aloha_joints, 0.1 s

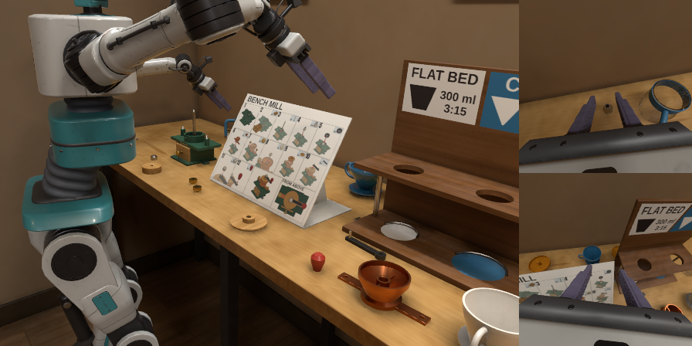R joints 126 58 -109 119 -109 71 68, 557 -261 334, 71 -4 -71, -6 -100 0, 64. L joints 25 68 -21 92 -128 54 27, 594 533 139, 69 15 -71, 21 -98 0, 47. Torso joints 376. Base. Camera -13 -1138 492, 40 85 -34, 91 -41 3
[0.433, 1.193, -0.369, 1.608, -2.241, 0.948, 0.478, 0.36, 2.199, 1.013, -1.909, 2.076, -1.908, 1.243, 1.186, 0.50, 0.376, 0.000, 0.000, 0.000]

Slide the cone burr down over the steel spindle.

[0.396, 1.194, -0.369, 1.606, -2.252, 0.912, 0.490, 0.36, 2.200, 1.012, -1.909, 2.076, -1.907, 1.243, 1.187, 0.50, 0.376, 0.000, 0.000, 0.000]
